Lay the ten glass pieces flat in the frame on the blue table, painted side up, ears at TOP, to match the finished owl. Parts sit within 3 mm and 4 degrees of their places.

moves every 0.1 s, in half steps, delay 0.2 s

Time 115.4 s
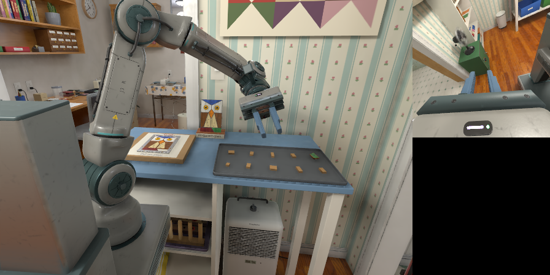C521 R538548375510551414406533509027e456487394

R510514502500480527500
R510516502502478531500e508500490
R510516502503474535500e511500486
R512516501504470540500e509500488
R513520505503468542500e508500490
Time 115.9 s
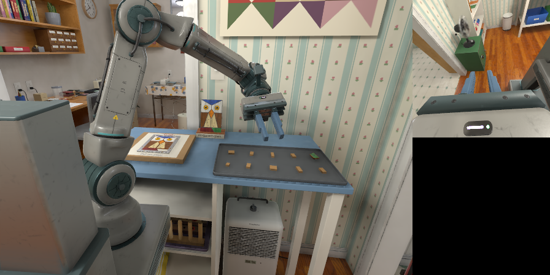C521 R540551376512554417401512494027e458487393

R515522505503464544500e511500488
R515522505503460546500e509500488
R513522505502458547500e509500488
R515522507502454547500e509500486
R517522508504452550500e510498484
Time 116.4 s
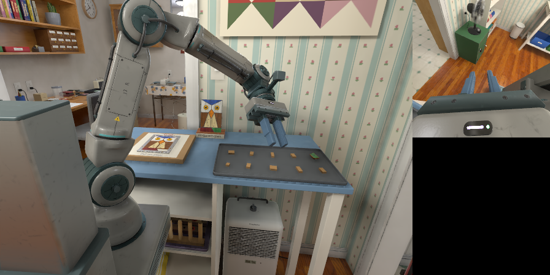C521 R544557377515562423414470459027e461487390

R515520507502450549500e508500483
R515520507502446547500e508500483
R517520508502444547500e506500483
R515518507501444545500e508498483
R514518511499444543500e508500481
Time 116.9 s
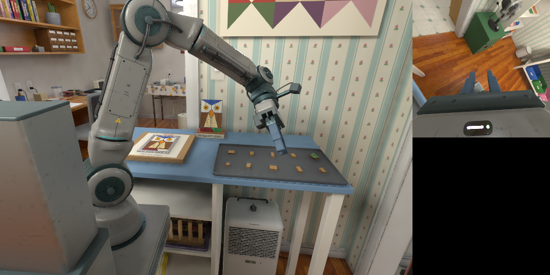C521 R548562379519570431457443430027e463487386

R514514511500442541500e506500481
R516512510500442541500e504500482
R514510511498442536500e504498482
R514510511499442535500e504498482
R512508509498444530500e502500482
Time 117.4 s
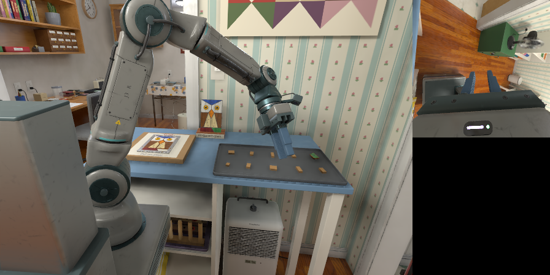C521 R552566382523579443528438427027e465487381

R512508511496446528500e501500484
R512506511497450526500e501500486
R510502510497452522500e501498486
R510502508496456520500e499498485
R509500508497460516500e501500488
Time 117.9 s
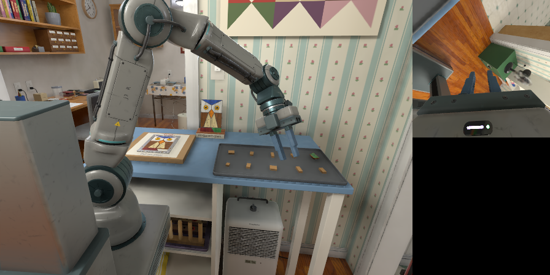C521 R555568384528583452571449452027e466487377

R509502508497462514500e498500489
R507500506496466511500e498498489
R505498505496472509500
R505500505498478508500
R503500505499484506500
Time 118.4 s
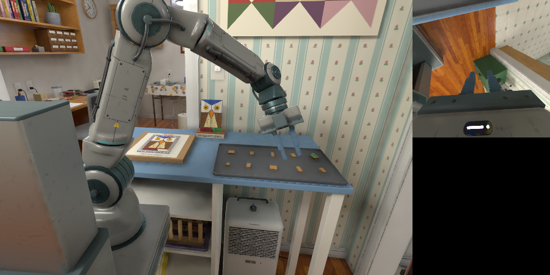C521 R557569387532586460590459485027e466487374

R502498502499488504500
R502500502500492502500
R500500500
hold
hold
